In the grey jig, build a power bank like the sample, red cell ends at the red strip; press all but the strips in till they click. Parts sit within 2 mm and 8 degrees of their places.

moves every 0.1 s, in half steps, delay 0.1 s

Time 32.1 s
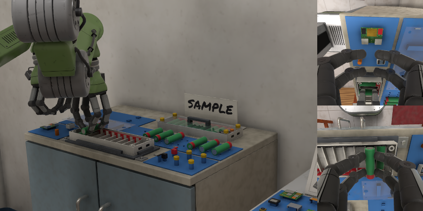C514 R452595579500600500423500563012t518486646i518514646m482514646r482486646e452546503 L422593604513598489564500577013t518515630i518486630m482486630r482514630e378543544

R499506498
hold
hold
R501498496
hold
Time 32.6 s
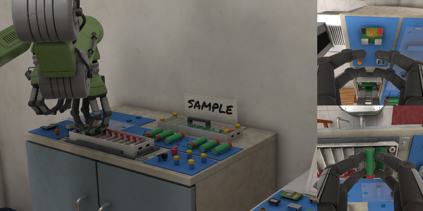C514 R452597579500600500423500563012t518486646i518514646m482514646r482486646e452546503 L422593604513598489564500577013t518515630i518486630m482486630r482514630e378543544

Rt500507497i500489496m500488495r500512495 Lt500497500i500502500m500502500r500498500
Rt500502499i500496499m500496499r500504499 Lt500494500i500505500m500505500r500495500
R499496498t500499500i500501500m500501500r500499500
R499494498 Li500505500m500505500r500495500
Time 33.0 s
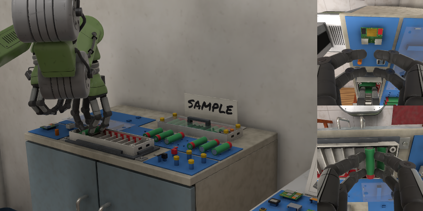C514 R452596579500600500423500563013t518486646i518514646m482514646r482486646e452546503 L422593604513598489564500577008t518512630i518487630m482487630r482513630e378543544

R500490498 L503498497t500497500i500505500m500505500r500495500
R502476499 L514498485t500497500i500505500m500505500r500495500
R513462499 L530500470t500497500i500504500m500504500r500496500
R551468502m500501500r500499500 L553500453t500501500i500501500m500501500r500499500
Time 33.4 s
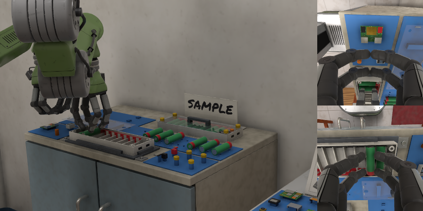C514 R452594579500600500423500563014t518485646i518515646m482515646r482485646e452545503 L423593603513599489564500577000t518507630i518493631m482493631r482507631e378543543

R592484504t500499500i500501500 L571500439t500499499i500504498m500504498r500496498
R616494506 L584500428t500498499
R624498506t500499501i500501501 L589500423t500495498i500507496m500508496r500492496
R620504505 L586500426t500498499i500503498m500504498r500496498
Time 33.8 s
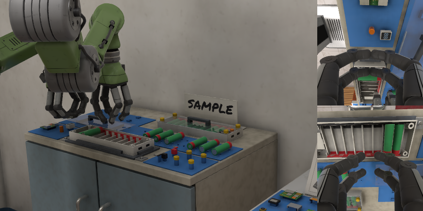C514 R469589581500600500423500563015t518484646i518516646m482516646r482484646e457543506 L437594591513599489564500577000t518507630i518494631m482494631r482506631e378544542

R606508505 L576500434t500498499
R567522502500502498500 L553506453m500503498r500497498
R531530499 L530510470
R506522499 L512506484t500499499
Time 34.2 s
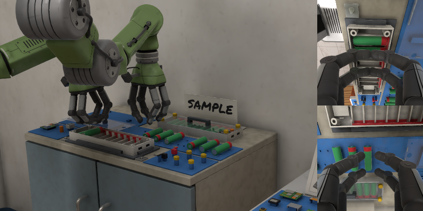C514 R491592582499600500423500564017t518484647i518516647m482516646r482484646e465541511 L454594578512599490564500577000t518507630i518494630m482494631r482506631e382545543

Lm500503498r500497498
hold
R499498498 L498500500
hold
